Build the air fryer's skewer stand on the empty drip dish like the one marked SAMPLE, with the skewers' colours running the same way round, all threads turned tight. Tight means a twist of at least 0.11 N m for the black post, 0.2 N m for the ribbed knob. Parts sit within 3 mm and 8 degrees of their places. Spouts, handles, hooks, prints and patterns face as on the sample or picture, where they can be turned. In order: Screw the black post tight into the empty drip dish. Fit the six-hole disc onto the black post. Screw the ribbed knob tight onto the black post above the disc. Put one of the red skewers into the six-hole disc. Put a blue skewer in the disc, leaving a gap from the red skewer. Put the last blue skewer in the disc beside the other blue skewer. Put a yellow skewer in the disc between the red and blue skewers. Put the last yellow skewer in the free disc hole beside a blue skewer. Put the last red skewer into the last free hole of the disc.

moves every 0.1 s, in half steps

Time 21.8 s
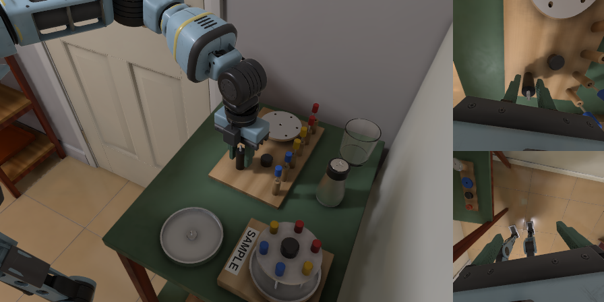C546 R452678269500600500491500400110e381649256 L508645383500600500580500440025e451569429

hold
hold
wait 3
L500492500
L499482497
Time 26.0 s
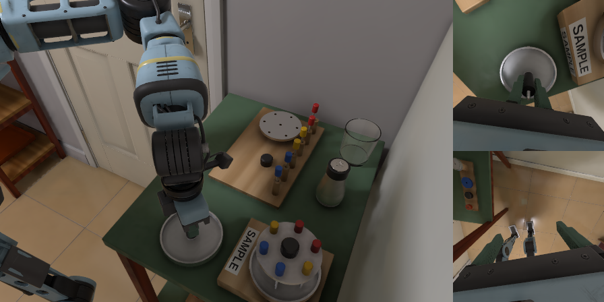C546 R452678269500600500491500400110e381649256 L483645338500600500533500406021e463568408

L500504500498600499500e500496500
L500504500501602498500
L500504500499602497500
L502504501499604497500
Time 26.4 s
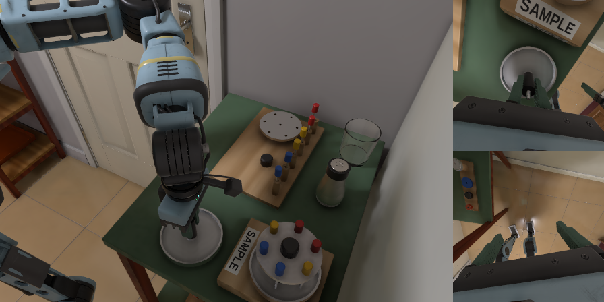C546 R452678269500600500491500400110e381649256 L483645338500600500459500409021e463567408

L502504501499604497500e500494500
L501504503499602497500
L501504503499602497500
L501504503499602497500e499496502
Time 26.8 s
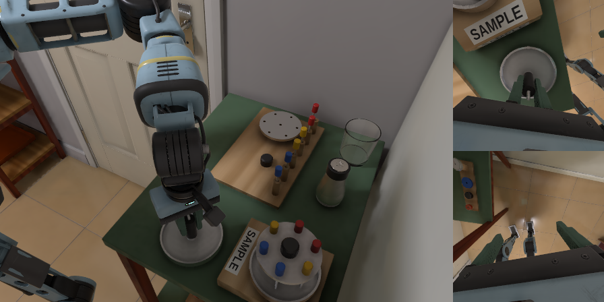C546 R452678269500600500491500400110e381649256 L483645338500600501407500463021e463567407

L502504501499602497500
L502504501498604499500
L502504501498602499500e498498504
L502504501496602498500
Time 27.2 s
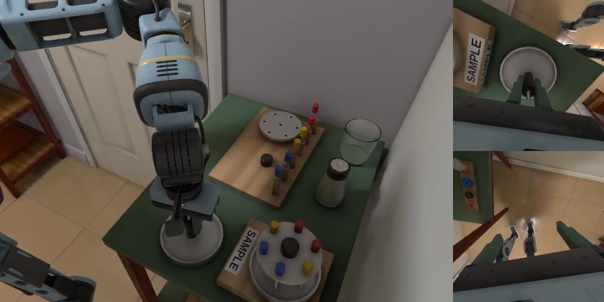C546 R452678269500600500491500400110e381649256 L483645338500600501407500537021e463566407

L502504501498602499500
L502504501498604499500e500496504
L502504501496604498500
L500504500498602499500
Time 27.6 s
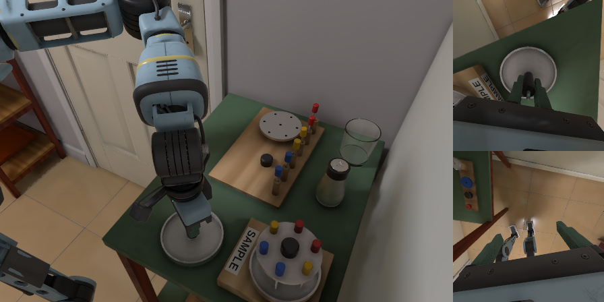C546 R452678269500600500491500400110e381649256 L483645338500600501460499591021e464565407

L500504500498602499500e499498502
L500504500498604499500
L500504500498600499500
L500504500498580499500e499498502
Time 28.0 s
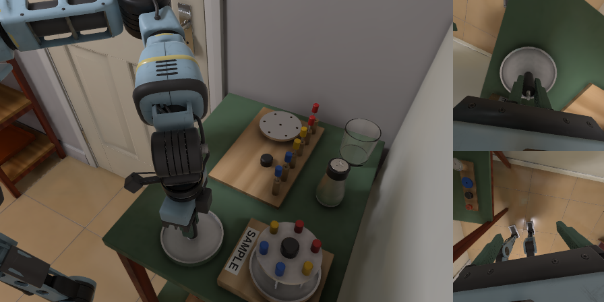C546 R452678269500600500491500400110e381649256 L483645338501600501531499595021e463565407

L500504500498558499512
L500502500497536501500
L500500500
L503498499498484499500
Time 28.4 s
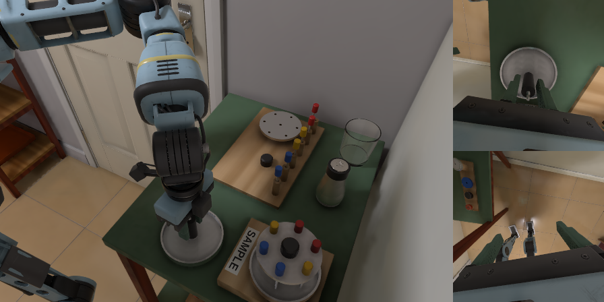C546 R452678269500600500491500400110e381649256 L483645338500600500550500587033e463564407

L501498498500456500500
L500500500500424500500e500498500
L500500500500402500500
L500500500500394500500
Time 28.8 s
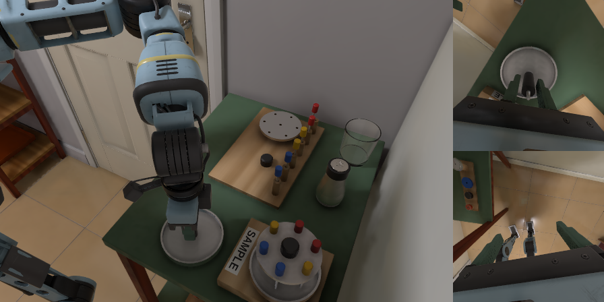C546 R452678269500600500491500400110e381649256 L483645338501600500492500600033e463564407

L500500500499392502500e500502500
L500500500499390502500
L500500500500388500500
L499502502500390500500e500502500
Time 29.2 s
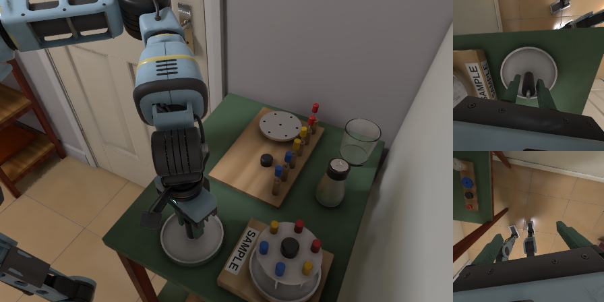C546 R452678269500600500491500400110e381649256 L483645338501600500421501561033e463565407

L499502502499390502500
L500500500499390502500
L500500500499392502500e500500500
L500500500499392502500
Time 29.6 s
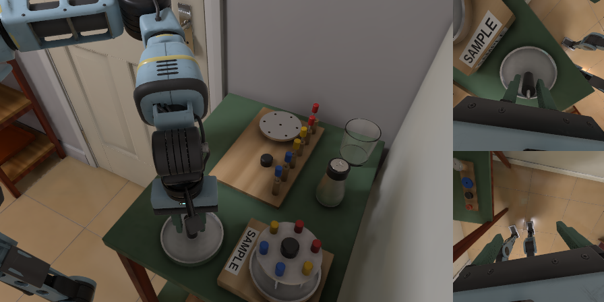C546 R452678269500600500491500400110e381649256 L483645338501600500401501484033e463566408

L500500500499390502500
L500500500499390502500e500502500
L501498498500390500500
L498500499502390501500
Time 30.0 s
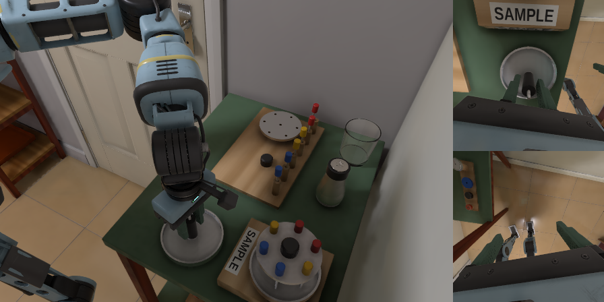C546 R452678269500600500491500400110e381649256 L483645338501600500446501416033e463566408

L498502499499392502500e500504500
L500500500499392502500
L502500501499390502500
L500502500500390500500e499504502
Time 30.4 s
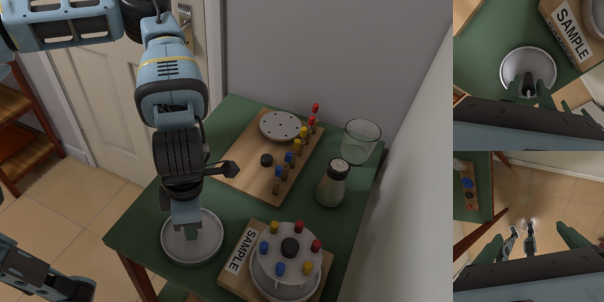C546 R452678269500600500491500400110e381649256 L483645338500600500524500403033e463568408

L500500500500394500500
L500498500500412500500
L500500500499438502467e500500500
L500500500500464500500
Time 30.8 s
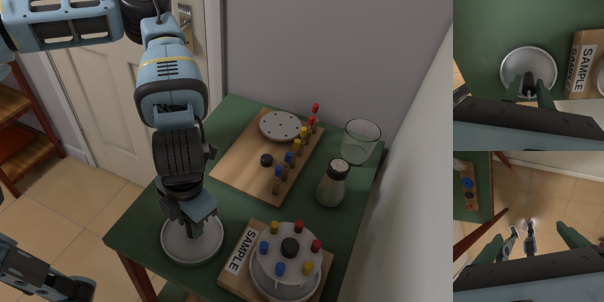C546 R452678269500600500491500400110e381649256 L483645338500600500573500432025e463568408

L500500500500486500500
L500502500500508500500
L500504500500530500500
L500504500501560498500
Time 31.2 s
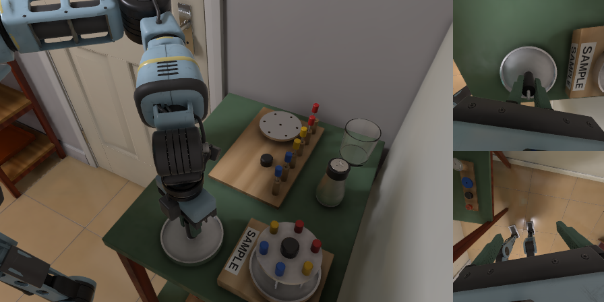C546 R452678269500600500491500400110e381649256 L483645338500600500564500423021e463568408

L500504500501584498500e501496498
L500504500501596498500
L500504500501600498500
L500504500499604497500e501496498
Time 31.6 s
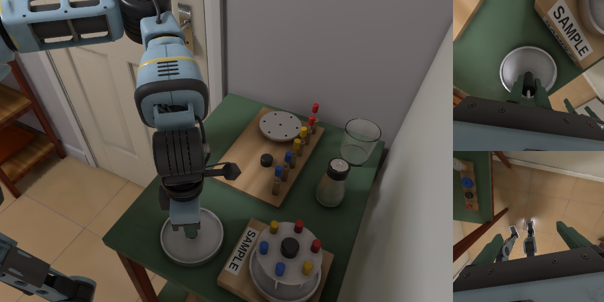C546 R452678269500600500491500400110e381649256 L483645338500600500499500400021e463568408

L500504500499604497500
L500504500499604497500
L500504500499604497500e500496500
L500506500499604497500
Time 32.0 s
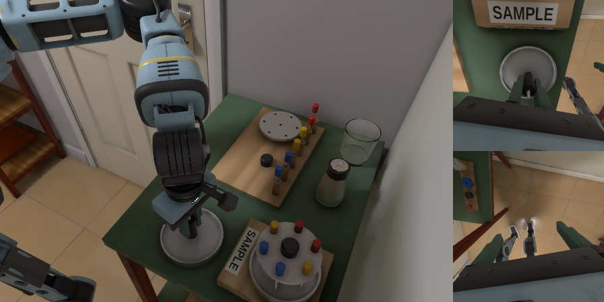C546 R452678269500600500491500400110e381649256 L483645338500600501429500429021e463567407

L500506500499604497500
L500506500497604497500e499496502
L500506500496606498500
L500506500498604499500
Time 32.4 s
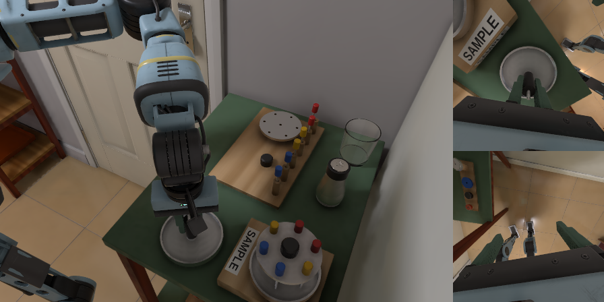C546 R452678269500600500491500400110e381649256 L483645338500600501400500499021e463565407

L502506501496604498500e498500504
L500506500496604498500
L500506500496604498500
L500506500498604499500e498500504
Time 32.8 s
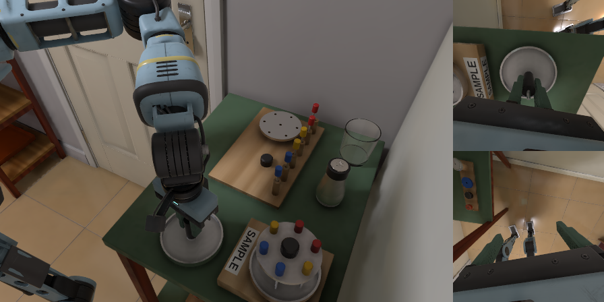C546 R452678269500600500491500400110e381649256 L483645338500600501427499569021e463565406

L500506500496604498500
L500506500498604499500
L500506500498604499500e499498502
L500506500497604501500
